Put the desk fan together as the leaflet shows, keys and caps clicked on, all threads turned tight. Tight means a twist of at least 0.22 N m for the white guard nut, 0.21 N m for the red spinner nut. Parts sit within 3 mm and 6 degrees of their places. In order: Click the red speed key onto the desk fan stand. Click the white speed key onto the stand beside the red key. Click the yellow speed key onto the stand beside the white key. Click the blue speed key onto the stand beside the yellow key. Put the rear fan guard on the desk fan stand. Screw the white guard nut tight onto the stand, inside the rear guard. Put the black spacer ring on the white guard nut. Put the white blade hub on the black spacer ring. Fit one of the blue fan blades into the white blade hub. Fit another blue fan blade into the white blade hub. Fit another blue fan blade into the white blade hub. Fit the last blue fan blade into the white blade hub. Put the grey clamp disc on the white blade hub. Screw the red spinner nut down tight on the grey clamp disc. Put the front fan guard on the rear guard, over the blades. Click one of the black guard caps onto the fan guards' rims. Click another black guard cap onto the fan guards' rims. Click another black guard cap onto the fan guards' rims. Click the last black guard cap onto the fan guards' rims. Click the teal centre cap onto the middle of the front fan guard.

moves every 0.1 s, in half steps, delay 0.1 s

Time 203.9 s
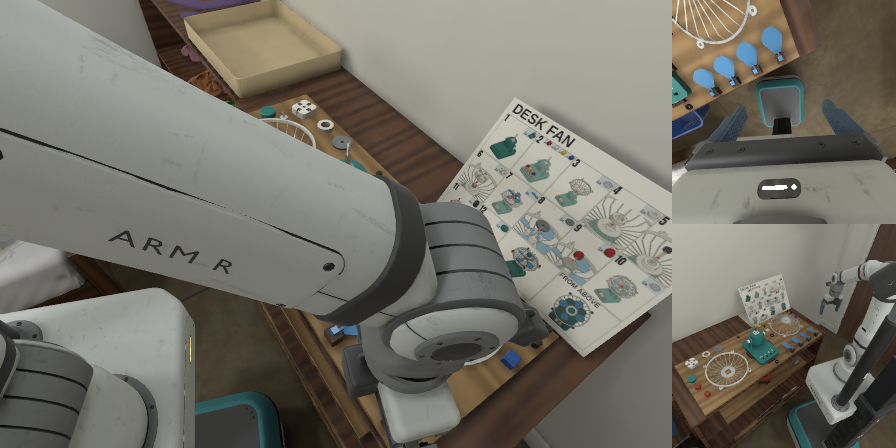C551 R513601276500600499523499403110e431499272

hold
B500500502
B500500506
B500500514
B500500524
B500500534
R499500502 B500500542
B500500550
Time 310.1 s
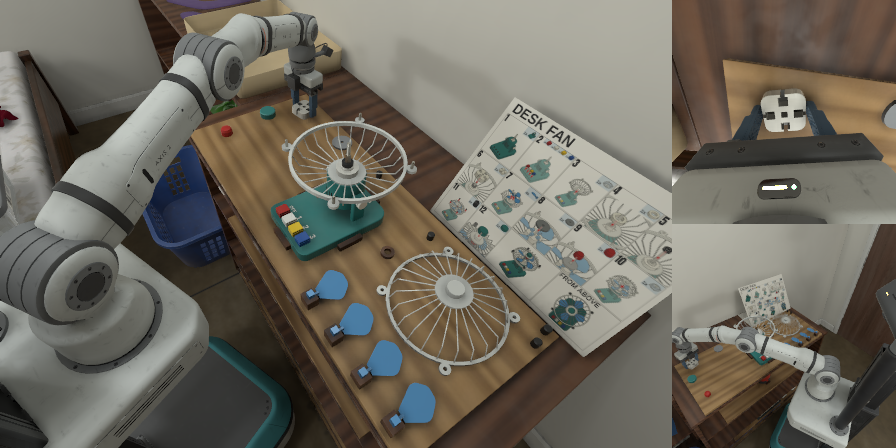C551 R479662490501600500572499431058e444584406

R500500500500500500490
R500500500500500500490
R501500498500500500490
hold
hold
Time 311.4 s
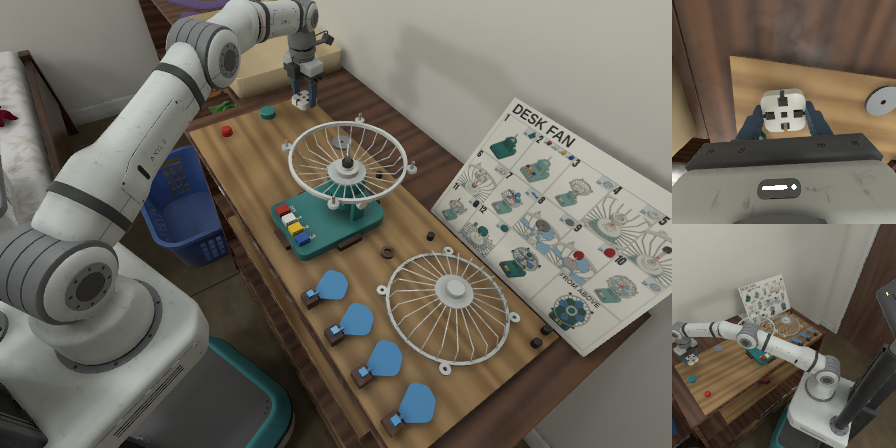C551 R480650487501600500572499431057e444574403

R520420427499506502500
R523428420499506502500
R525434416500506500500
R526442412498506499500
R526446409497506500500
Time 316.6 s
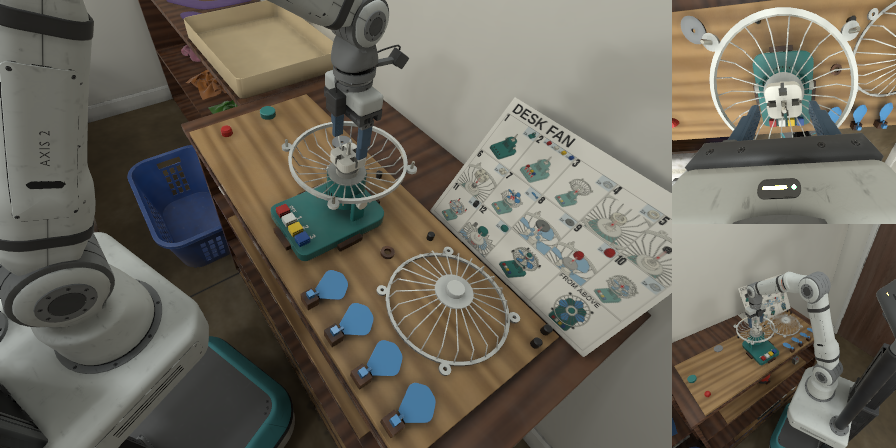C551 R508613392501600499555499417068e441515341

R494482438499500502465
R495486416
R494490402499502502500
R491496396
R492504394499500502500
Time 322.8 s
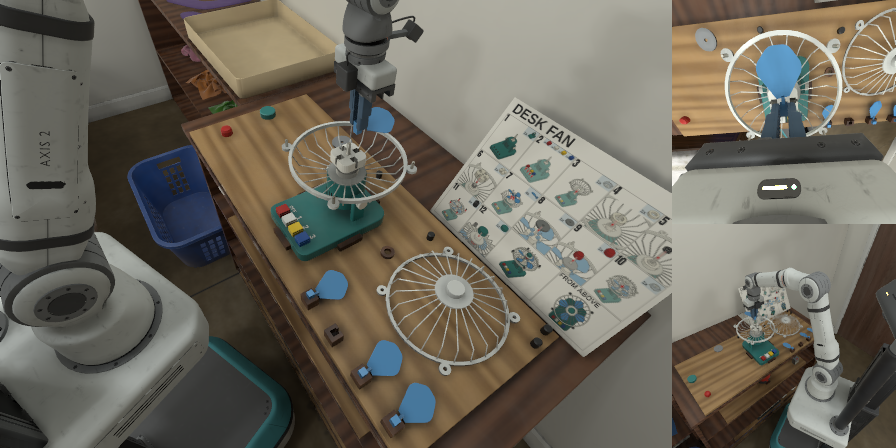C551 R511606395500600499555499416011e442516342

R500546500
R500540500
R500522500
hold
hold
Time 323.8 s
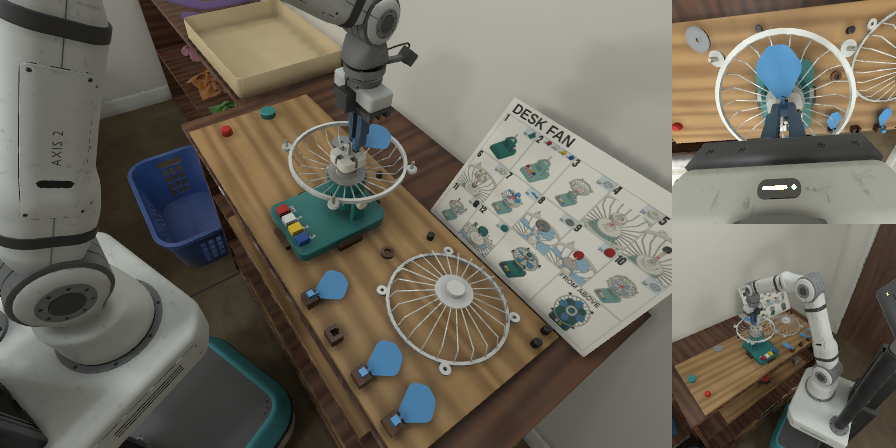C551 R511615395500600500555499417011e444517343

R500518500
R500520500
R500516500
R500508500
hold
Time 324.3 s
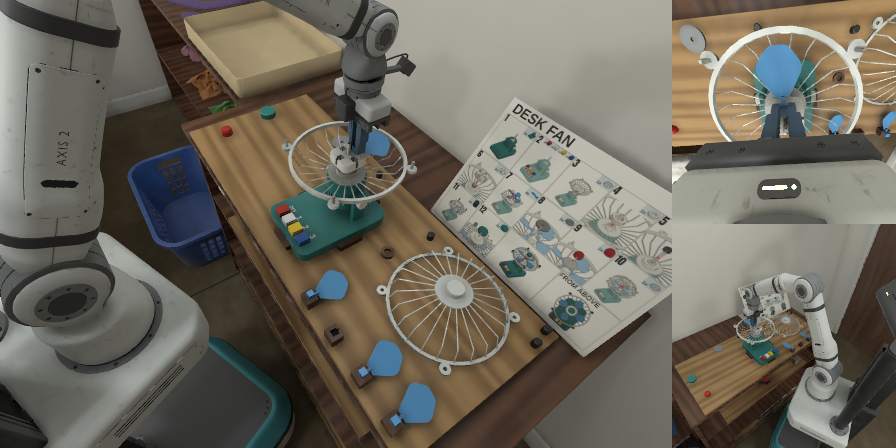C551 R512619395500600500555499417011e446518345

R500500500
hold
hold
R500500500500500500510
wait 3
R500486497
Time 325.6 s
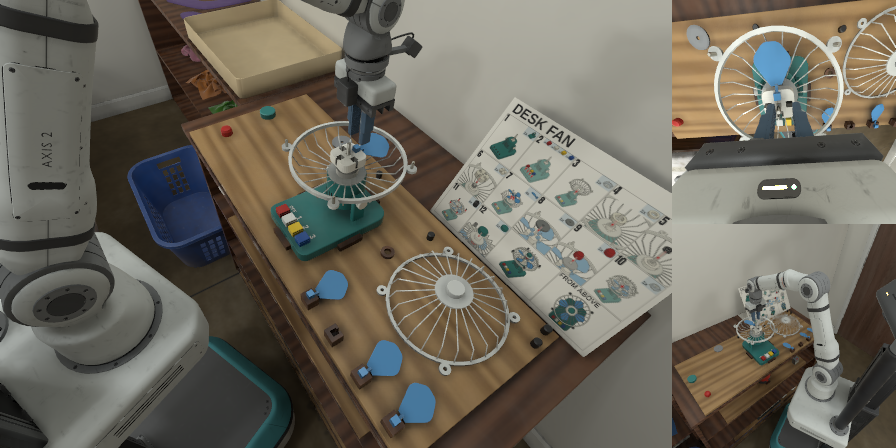C551 R512607389500600500555499417024e441515339

R502496411
R504514402499500502500
R502526401
R502534401499500502500
R502538404
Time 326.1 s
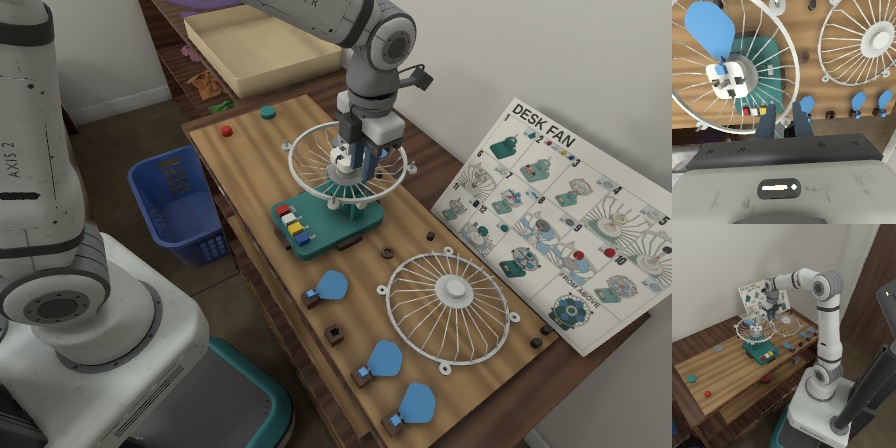C551 R512611366499600500555500417024e437512330

R502544404
R503546407497500500500
R503546407
R502550408497500500500
R502552408
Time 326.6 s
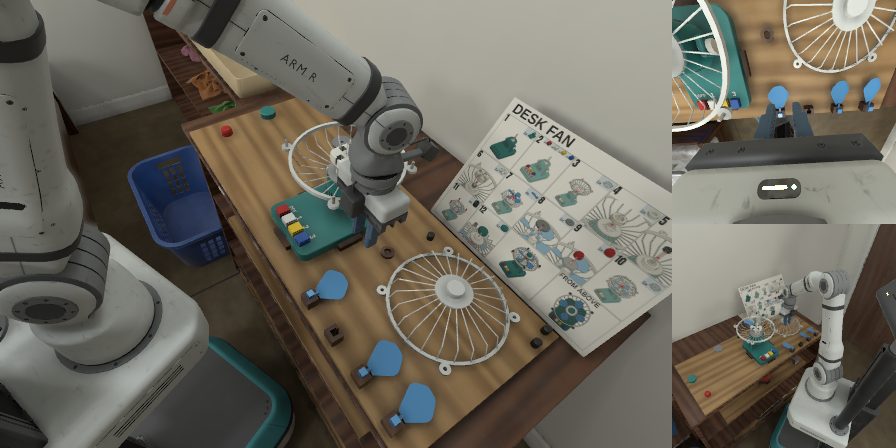C551 R513624337498600499556500417024e440512322

R502554411498500503500
R502554411
R504556412
R501556413
R501554418497500500500
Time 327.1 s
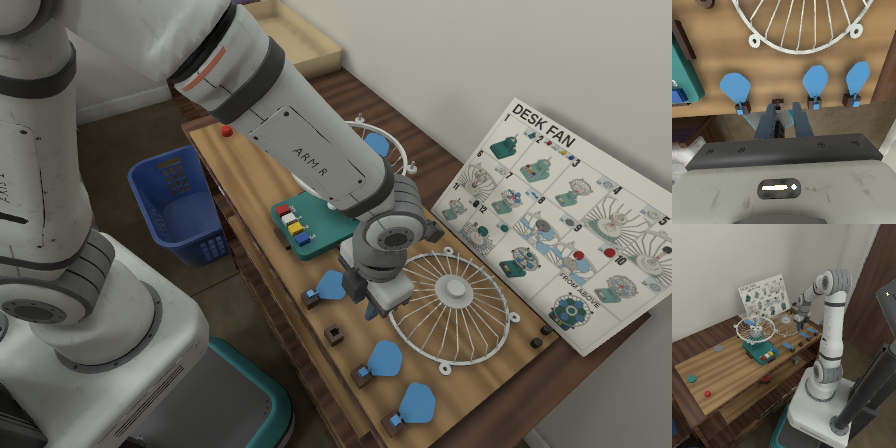C551 R513638315497600498556500417024e447514316

R503550427
R502544441
R501534458
R501520476
R500508490
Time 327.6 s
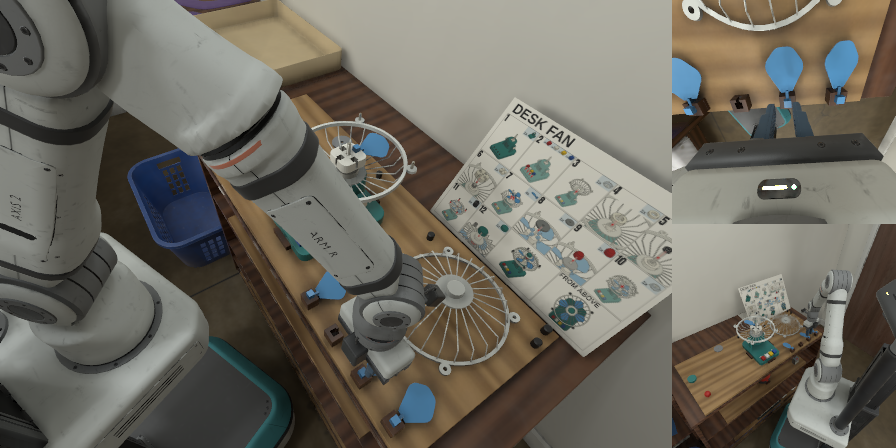C551 R513650299496600498556500417024e457519309

hold
R500500500
hold
R500508500
R501522498500502500500
R501530498
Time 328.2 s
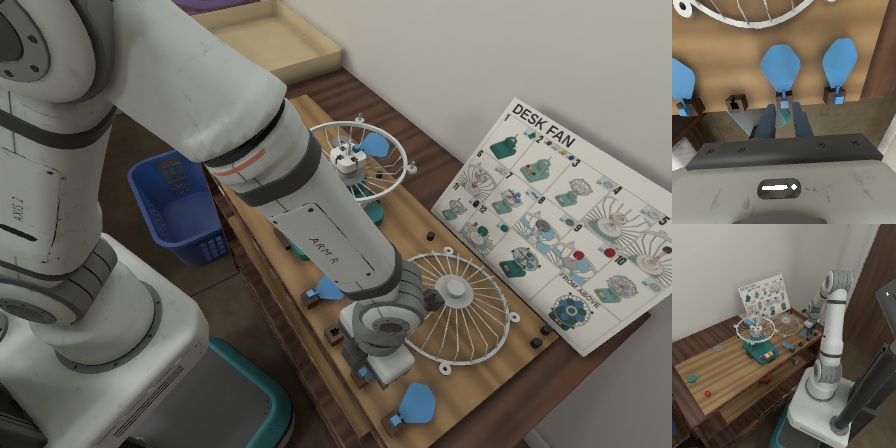C551 R513652298497600497556500417024e460521308

R500526500
R500516500
hold
hold
R499500502500500500476
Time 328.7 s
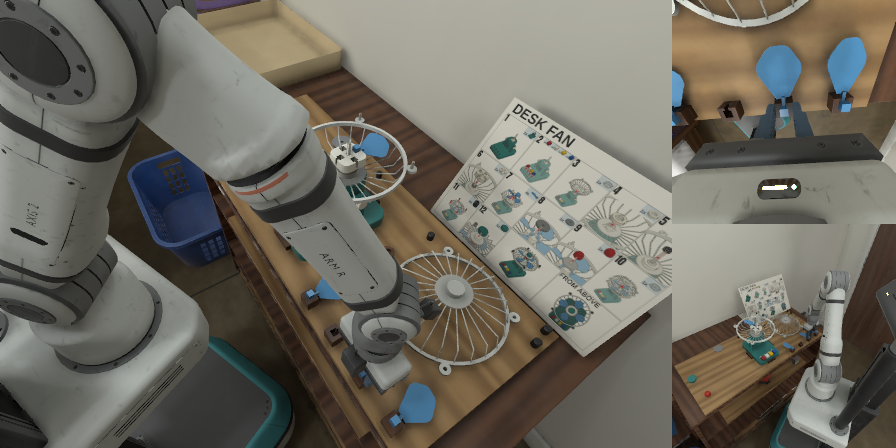C551 R514657298496600497555500416024e462522307

hold
R500500500
hold
hold
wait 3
R500470500
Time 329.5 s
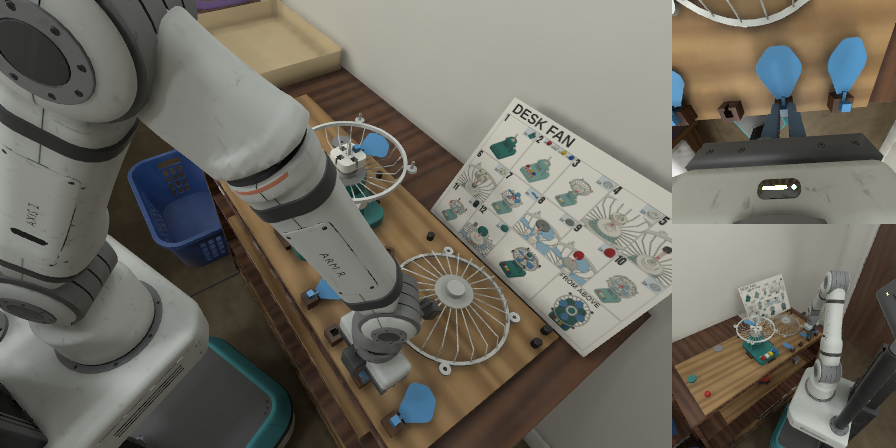C551 R514657298496600497555500416011e462522307

R499438502500502500500
R499414512500506500500
R499408524500512500500
R500412543500520500500
R498420559498530499500
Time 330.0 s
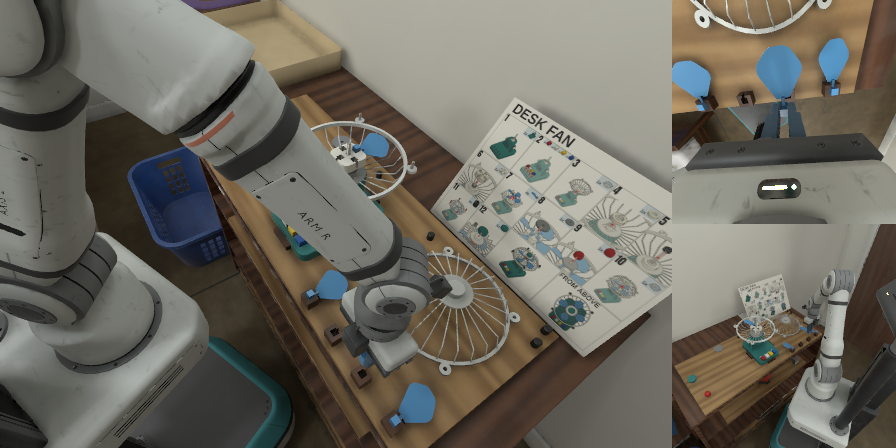C551 R513638302497600497549499413011e447514311

R497430573498536499500
R497438583501540498500
R496444588501544498500
R497452590501546498500
R497458593501546498500
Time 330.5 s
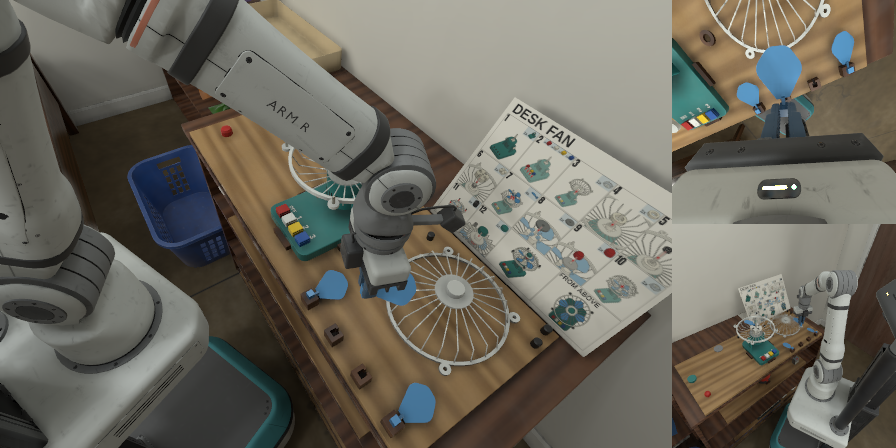C551 R513620323498600497514497401011e436510318

R498462596501548498500
R496466598501548498500
R495470599501548498500
R497474600501550498500
R497478600501550498500
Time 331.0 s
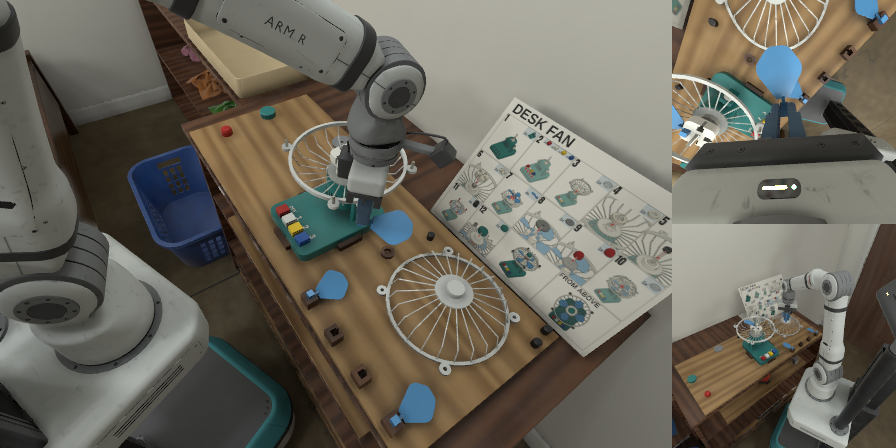C551 R512611347499600498473497404011e434510323

R496480602501550498500
R497482603501550498500
R496488598501548498500
R498492589501546498500
R497496573503538500500
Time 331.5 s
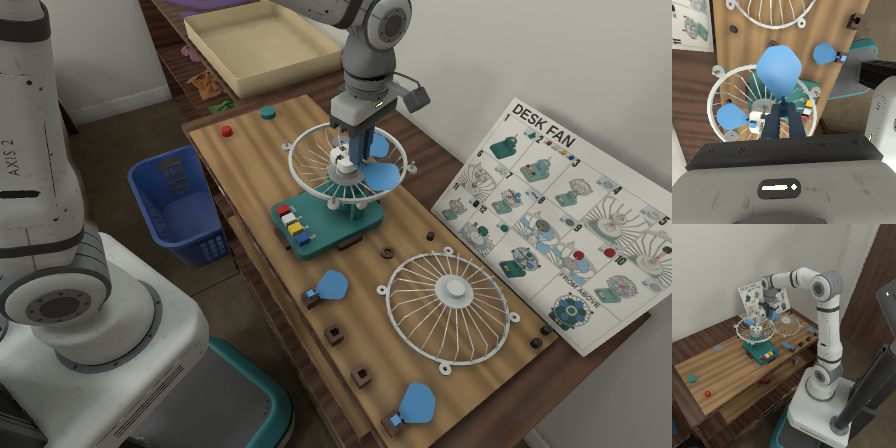C551 R511605375500600498432499426011e437512332

R498504556503528500500
R499518532500516500500
R500532513500508500500
R500538503
R500536500
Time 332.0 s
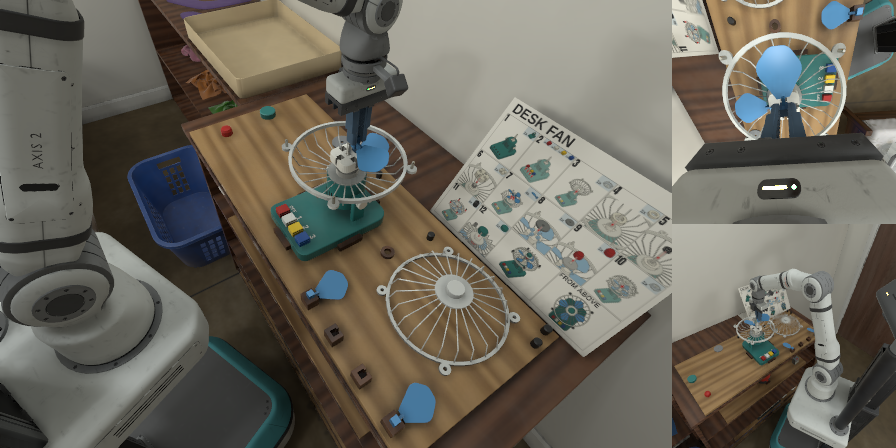C551 R510610388500600499417499444011e441515339

R500522500
hold
hold
hold
hold
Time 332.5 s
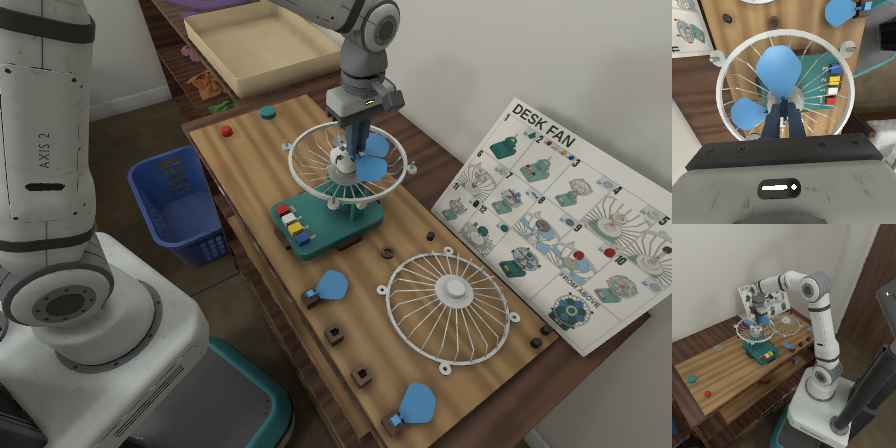C551 R510614388500600499417500444011e442515340

R500504500500498500500
R500506500
R500510500500498500500
R500514500
R500518500
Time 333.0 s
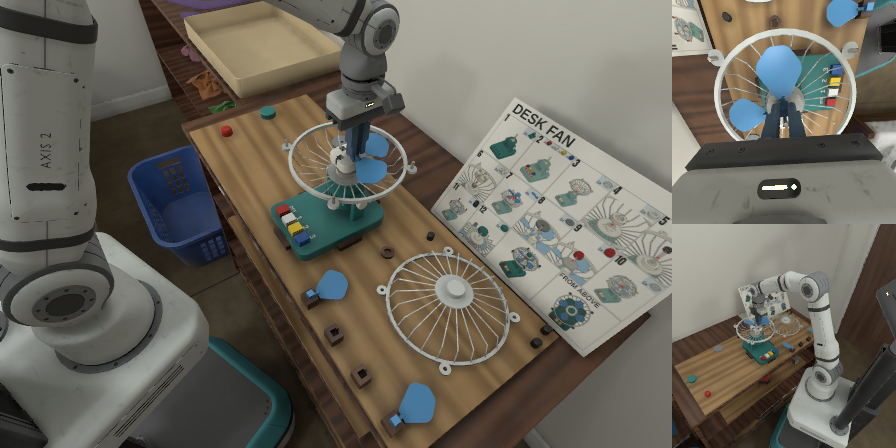C551 R510616388500600499418500443011e443516340

R500520500
R498516499
R498510499
hold
hold
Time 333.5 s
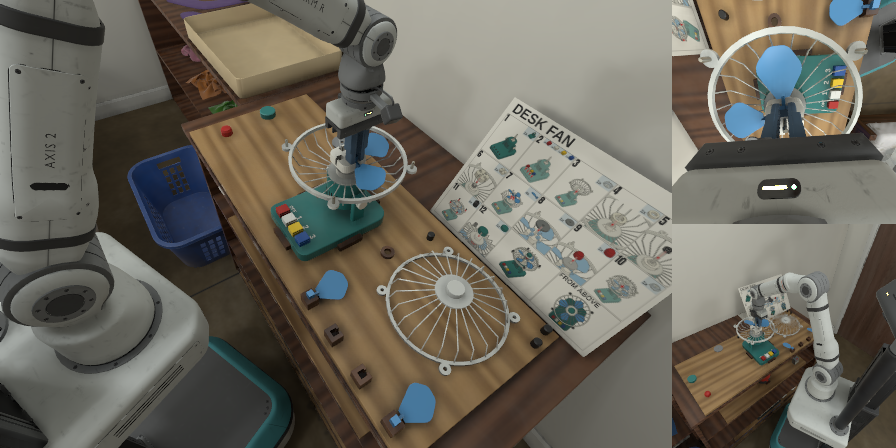C551 R510619388500600499418500443011e444516341

R500502500500500500510
hold
hold
hold
R501488498
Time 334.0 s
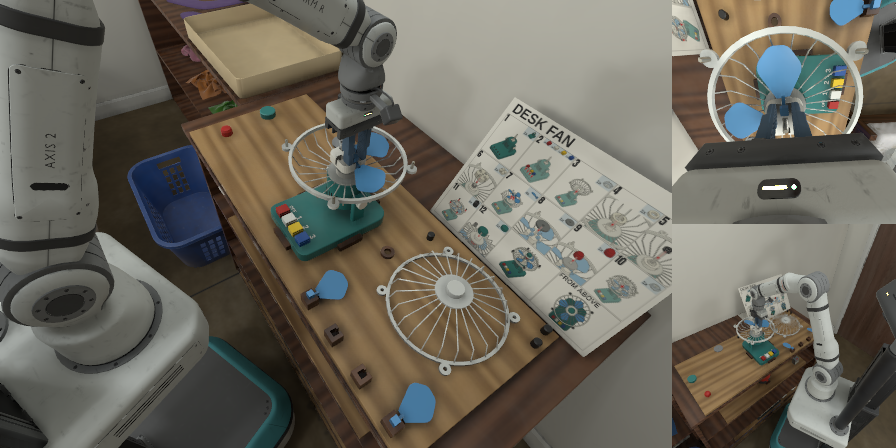C551 R510620388501600499418500443021e444516341

R501464496500502500500
R501454486500506500503
R503460470500514500500
R508474446500522500500
R511490423499532502500
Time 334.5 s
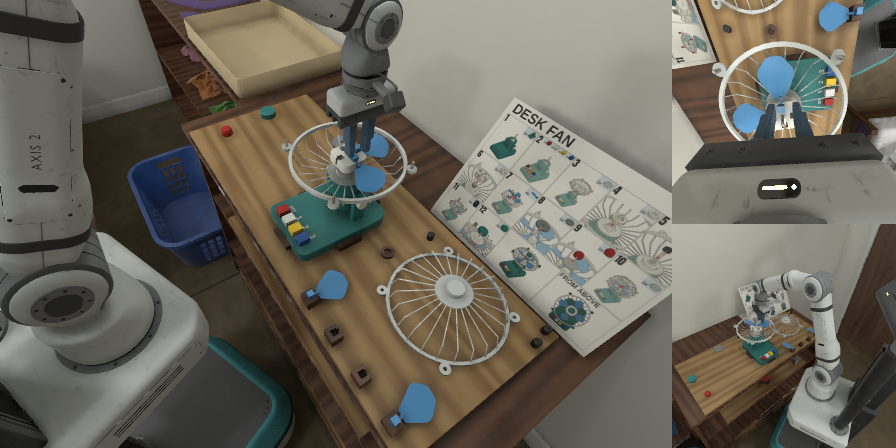C551 R511611381501600499412500452024e440514336

R513504410499538502500
R514514405499540502500
R512522404499540502500
R512528404497542500500
R514532405498542499500
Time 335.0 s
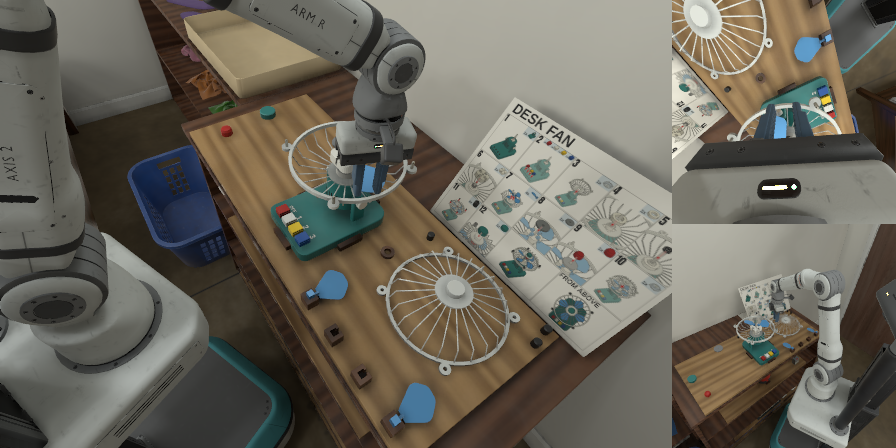C551 R514614358499600499401499484024e439512328

R514534405498540499500
R513534407497538500500
R513536407497538500500
R513540410497540500500
R512540408497540500500
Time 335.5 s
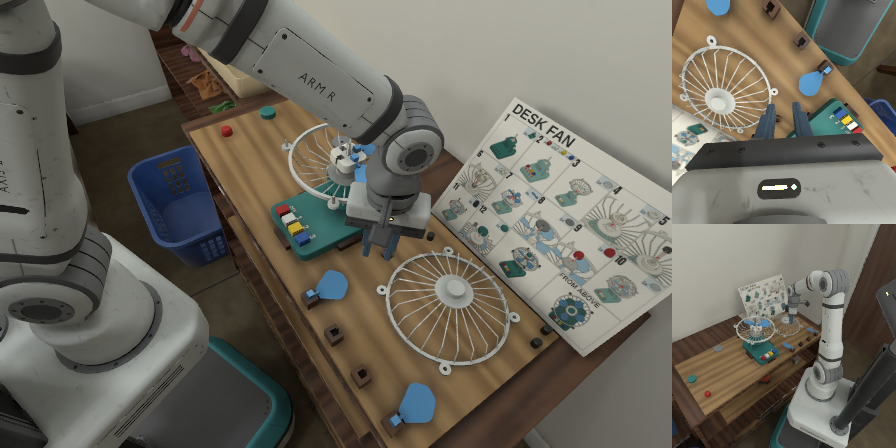C551 R518625330498600499403498525024e444513320

R513542410497538500500
R513542410497538500500
R513544410497538500500
R513544410496538499500
R512544411496538499500
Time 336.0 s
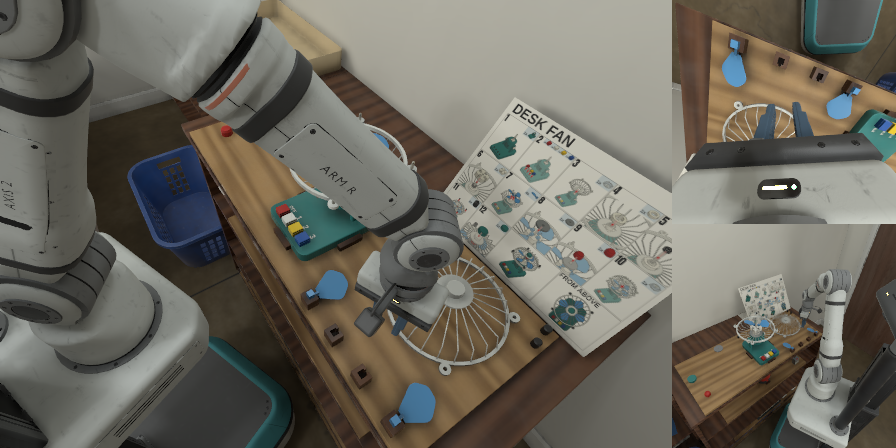C551 R521636307497600498417498556024e452516313

R514544412498536499500
R513544417498534499500
R511540426497532500500
R509534442497526500500
R507526458498518499500
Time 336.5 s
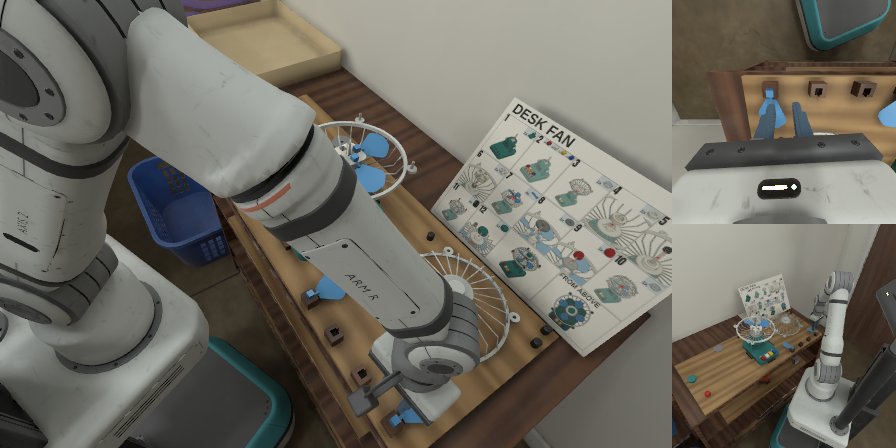C551 R525647285496600498439499580024e462523303

R502518474498510499500
hold
hold
hold
hold
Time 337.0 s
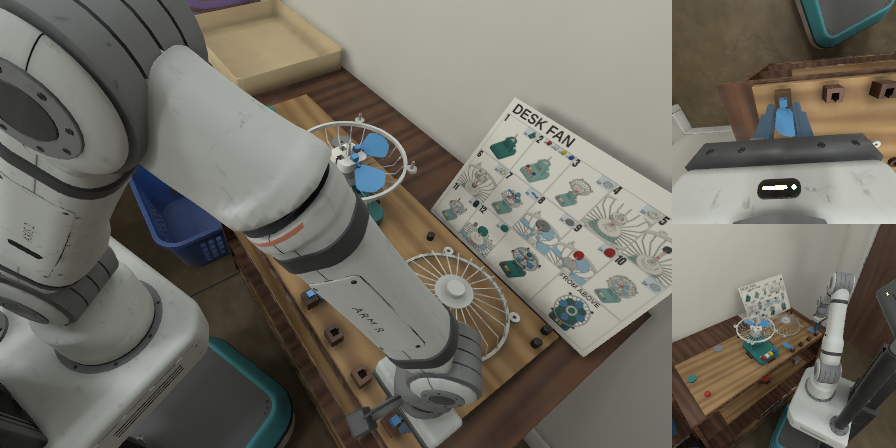C551 R525651281496600497445500583024e465525299

R501516498
R501530498
R500530500
R500520500
R500510500
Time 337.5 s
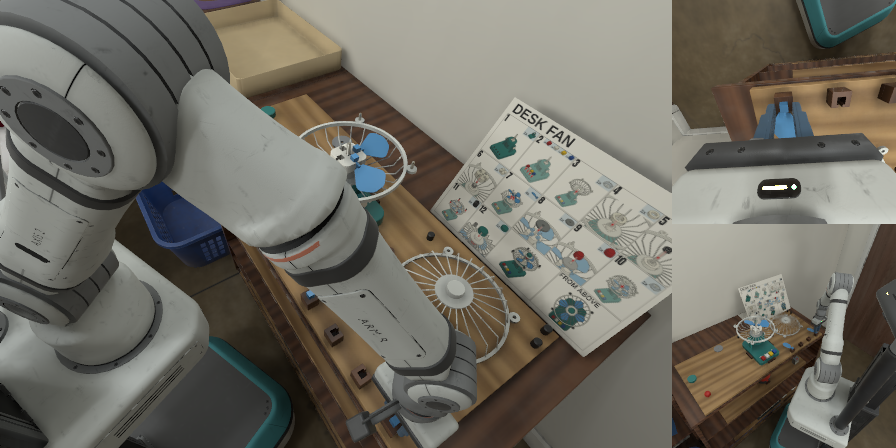C551 R525656280496600497445500583024e468527299

hold
hold
R497500500498500499476
hold
R500500500500500500500
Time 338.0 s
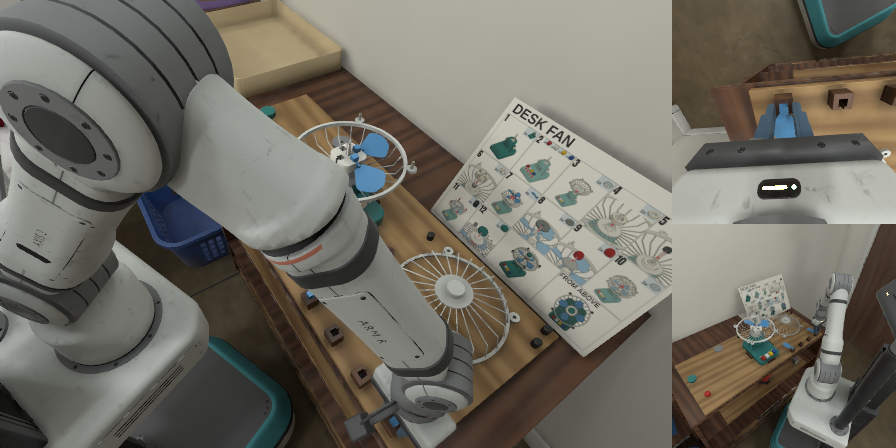C551 R525657280497600497445501583024e468528298

hold
hold
hold
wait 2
R500474500
R499450502500498500500
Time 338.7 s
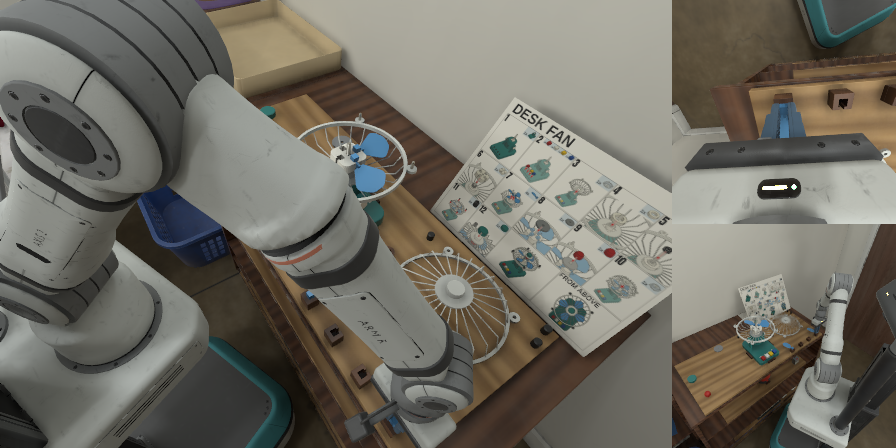C551 R525656280497600497445501583011e467527299

R493446510500492500500
R487454520502482501500
R477454540502464501500
R465448556502448501500
R458444569502440501500
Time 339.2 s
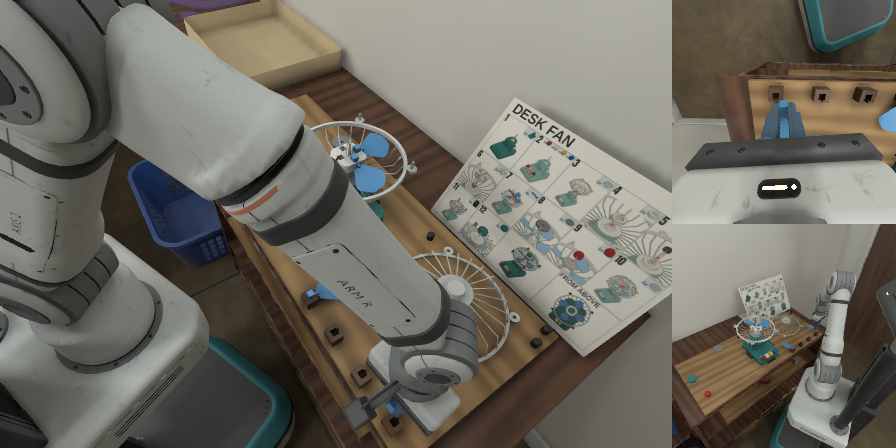C551 R522644285497600497433500574011e459521303

R457446573503436502500
R457450573503434502500
R460452573503434502500
R463452575503434502500
R465454576503434502500
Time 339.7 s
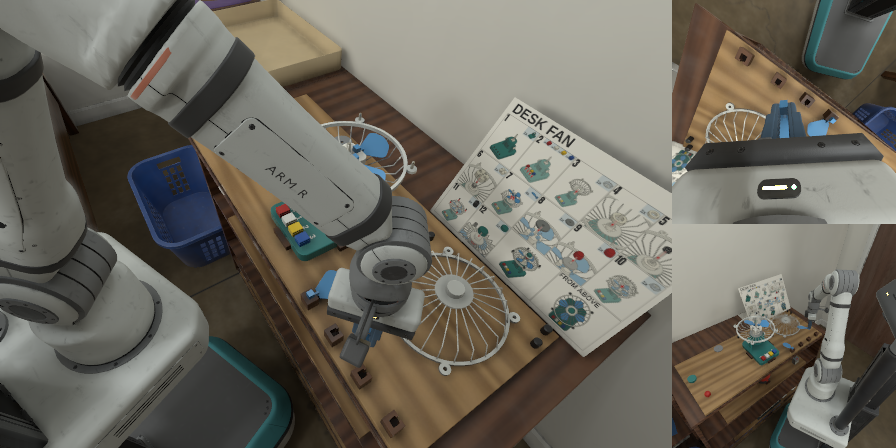C551 R510628307498600496401498516011e438511314

R468456576503434502500
R472458577503434502500
R478460579504432501500
R480462580504432501500
R483462580503434502500
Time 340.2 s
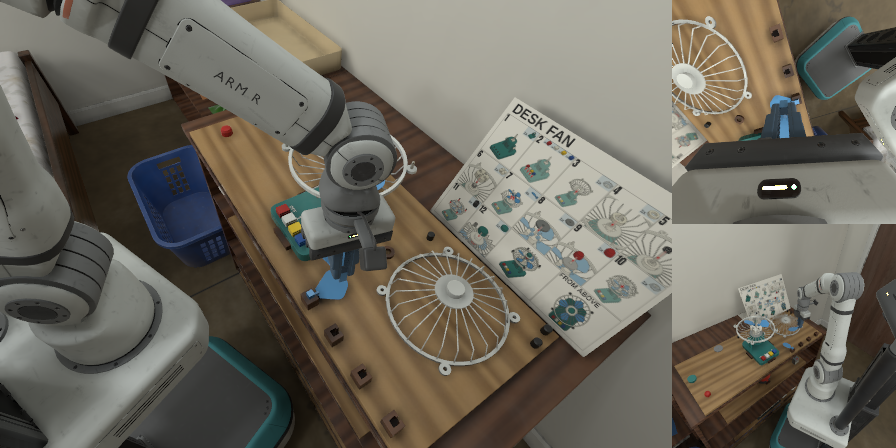C551 R502617328499600497411497454011e425508318

R487464580503434502500
R493466582503434502500
R495468584503434500500
R497472583503434500500
R500474583502434501500
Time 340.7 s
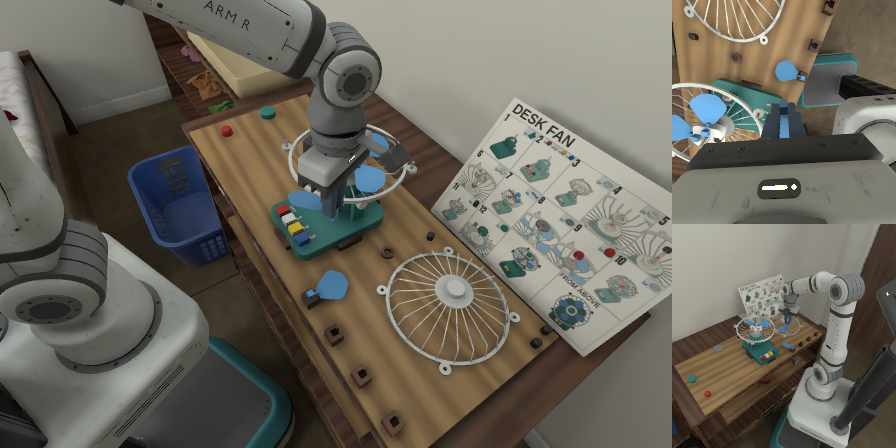C551 R499607350499600497456497410011e422507321

R505478584502434501500
R509482584502434501500
R509486584502434501500
R509494584503434500500
R510504580503438500500
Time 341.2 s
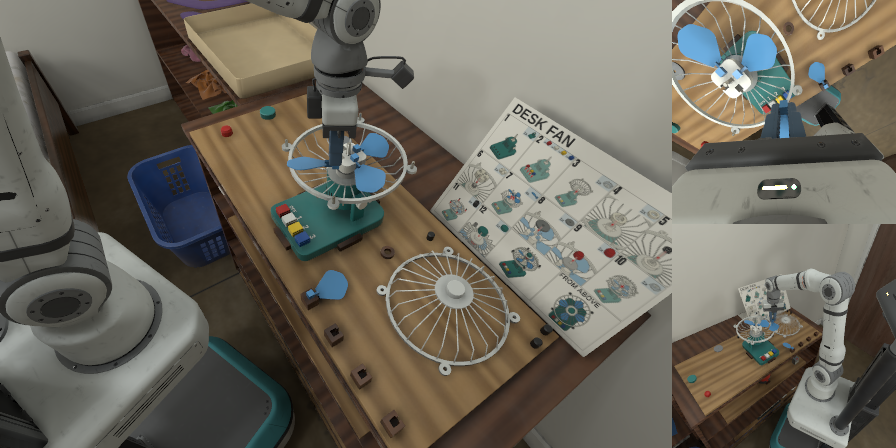C551 R501602373500600497518497402011e429509329

R510516573502444501500
R511532558502456501500
R509544542503468500500
R503544522503482500500
R500538507
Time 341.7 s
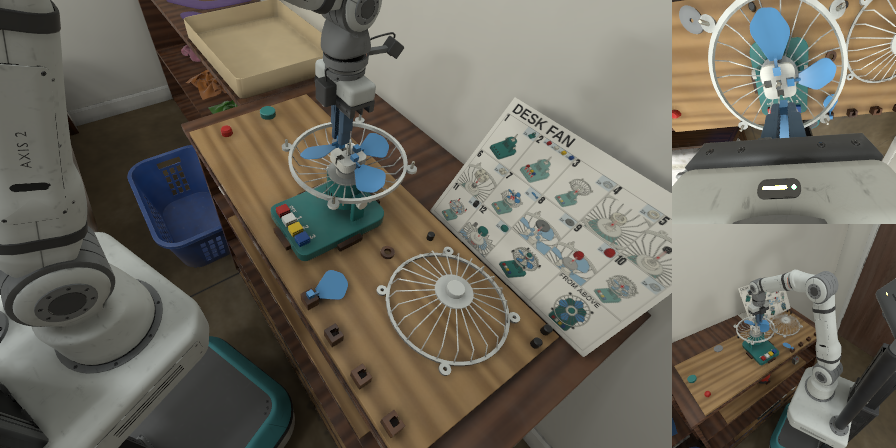C551 R503609388500600498556499417011e436513337

R500522500500498500500
hold
hold
hold
R500502500502502501500
R502506501502504504500
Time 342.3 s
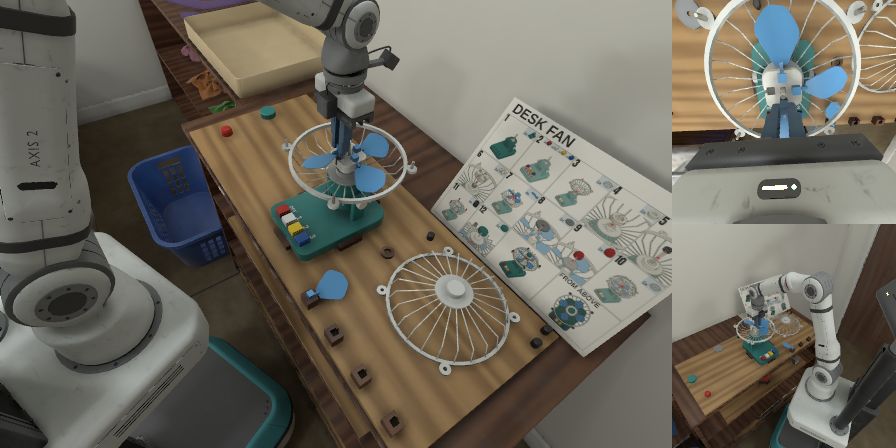C551 R503614389500600499558499419011e438514339

R500510500
R500514500
R500518500
R500520500
R500516500
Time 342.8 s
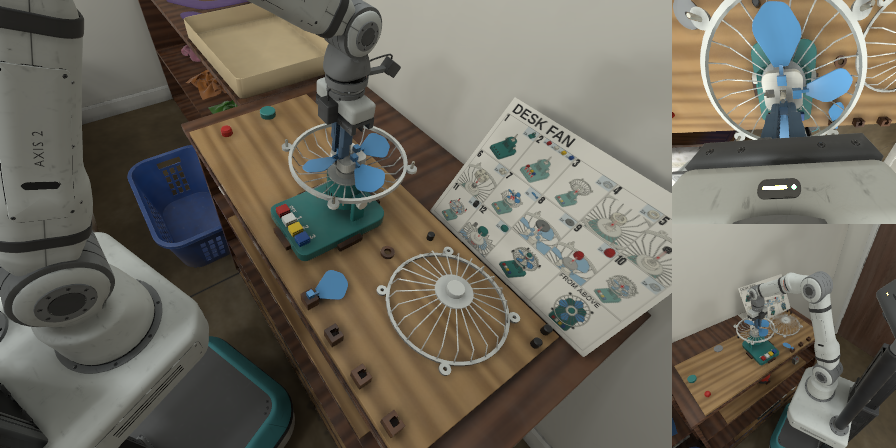C551 R503617390498600499557501418011e440515340

R500508500
R500504500
hold
hold
R500502500500500500510
hold
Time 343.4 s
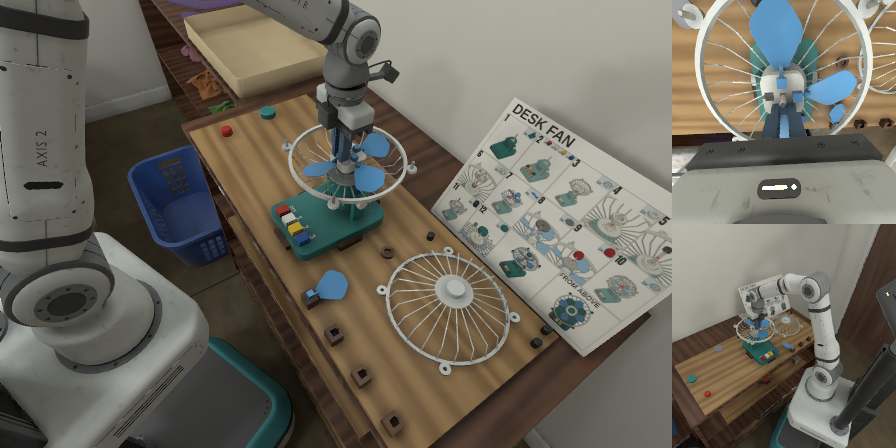C551 R503619390498600500557501418011e440515340

hold
hold
R500492497
R499476494
R494466481500500500503
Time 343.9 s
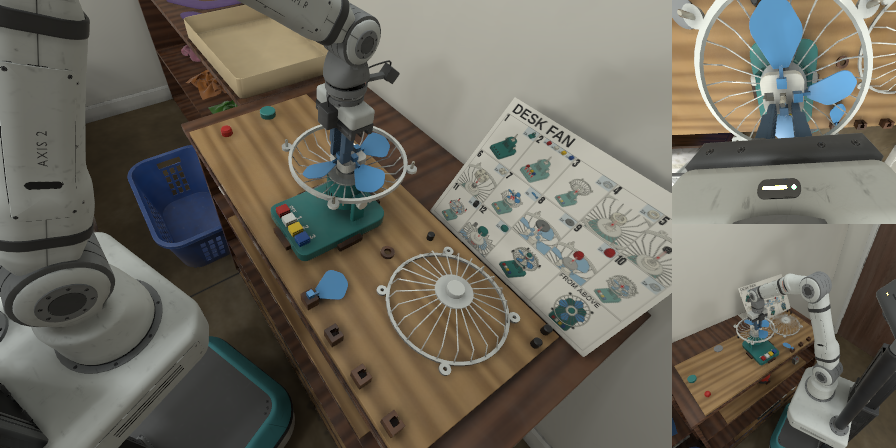C551 R503619390498600499557501418021e440515340

R490468460
R485474436
R483478420499500502500
R479484409
R478492406497502500500
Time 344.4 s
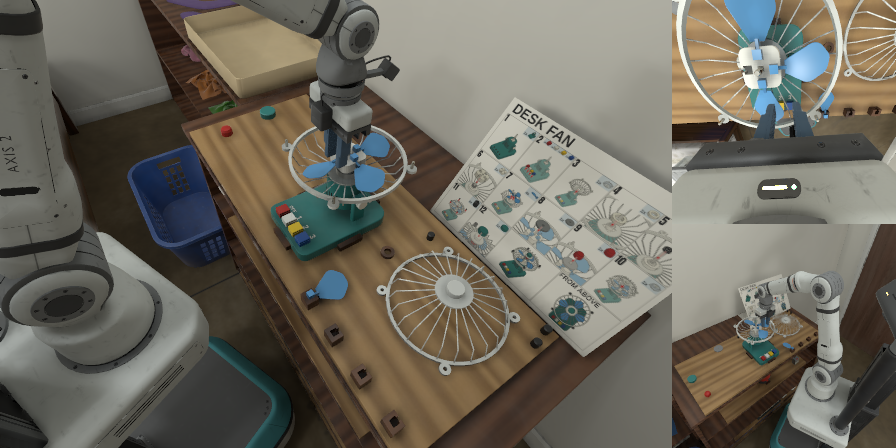C551 R500611374498600499557501418024e430510328

R478502403
R480514404
R479528409497500500500
R481544416
R483558427
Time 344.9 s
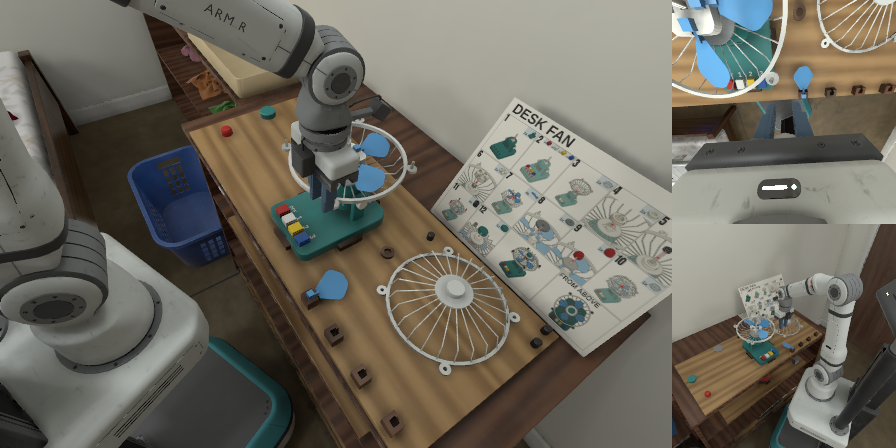C551 R494614350498600498556500417024e422507321

R487572438
R491584453497500500500
R493590467
R494588481
R497580490
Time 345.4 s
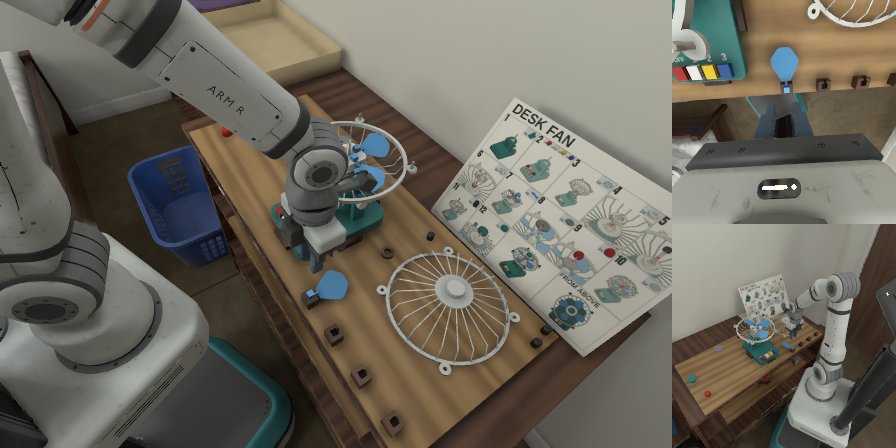C551 R491634335497600497556500417024e430509321

R499564494
R500548497
R500530500
R499512502
hold
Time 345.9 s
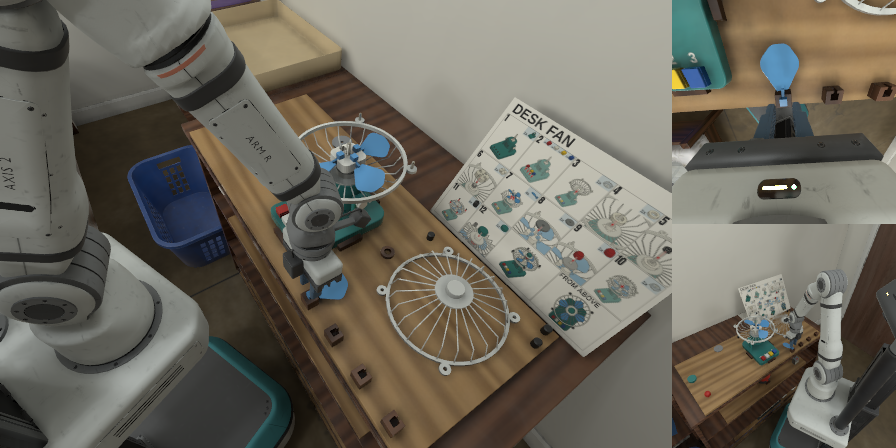C551 R491650334497600497556499417024e444513324

hold
hold
R500516500500502500500
R500530500
R502530501500502500500
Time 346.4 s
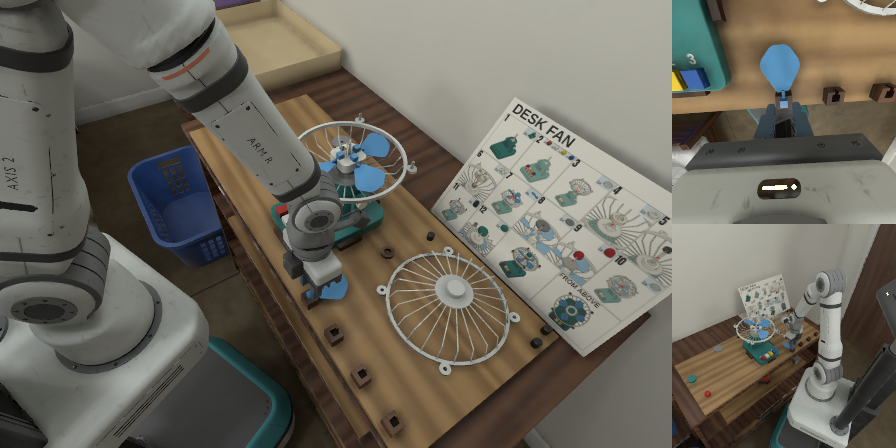C551 R490653334497600497556499417024e447515325

R502520501
R500510500
hold
hold
R500500500500500500476
hold
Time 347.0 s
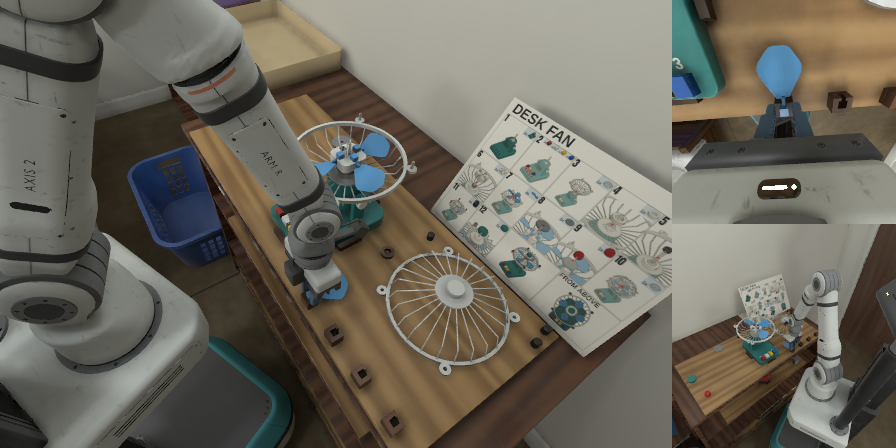C551 R491657334497600497555499417024e450516325

hold
hold
hold
hold
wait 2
R500468500
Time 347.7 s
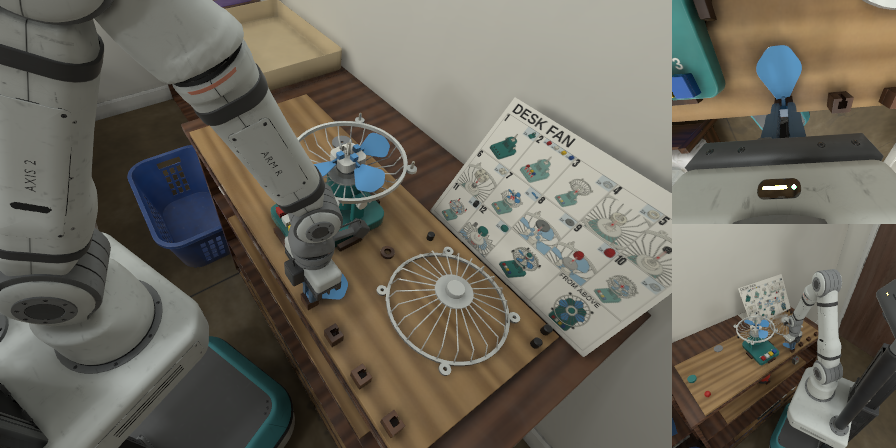C551 R491657334497600497555499417011e450516325

R500434500
R498410499
R498400499
R500394500
R500392503
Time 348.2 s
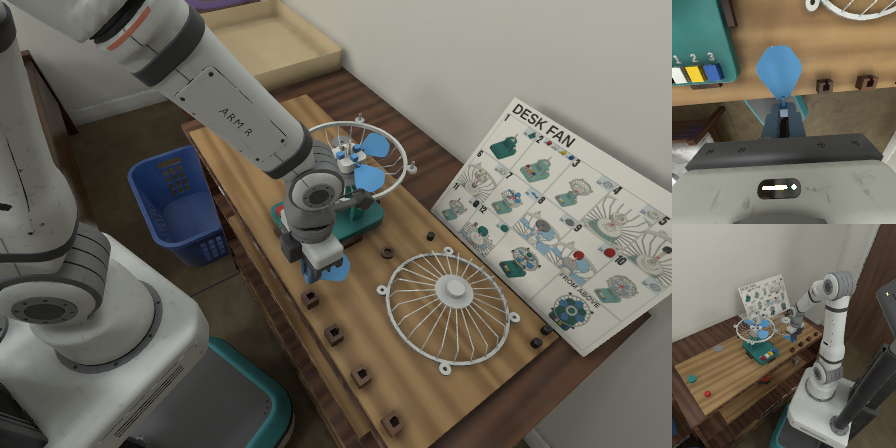C551 R490633334497600497555499417011e428508320

R502394507499496502500
R503396512500490503500
R507400528502480501500
R511408546502468501500
R515424566502452501500
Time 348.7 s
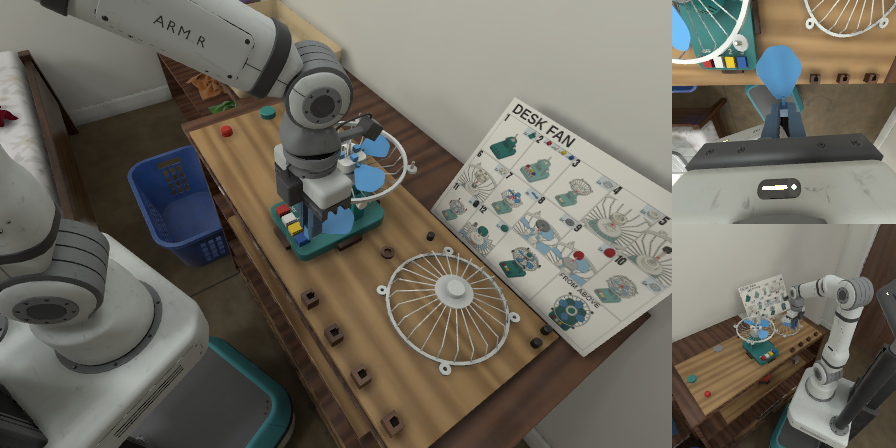C551 R492605340497600497567499425011e414506317

R519440582503440502500
R521460591504434501500
R523478595504432501500
R522492597504432501500
R522502597504430501500
